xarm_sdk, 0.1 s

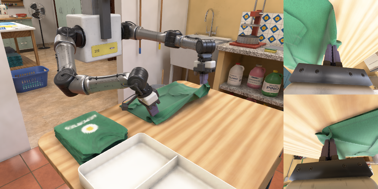R 672 -213 44, 20 37 -91, -95 32 -8, 2. L 726 122 107, 15 -11 -98, 99 2 15, 2. Base. Camera 1153 -830 482, -61 68 -42, 74 67 1
right.set_servo_cartesian([671.7, -213.0, 44.0, -175.2, 24.1, -106.6])
right.set_gripper_position(17)
left.set_servo_cartesian([726.3, 121.5, 106.6, 171.4, 6.6, 90.1])
left.set_gripper_position(14)
base.move(0.0, 0.0, 0.0)

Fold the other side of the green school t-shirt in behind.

right.set_servo_cartesian([676.4, -213.1, 42.7, -176.4, 21.7, -109.0])
right.set_gripper_position(0)
left.set_servo_cartesian([726.6, 121.8, 106.8, 171.3, 6.6, 90.1])
left.set_gripper_position(0)
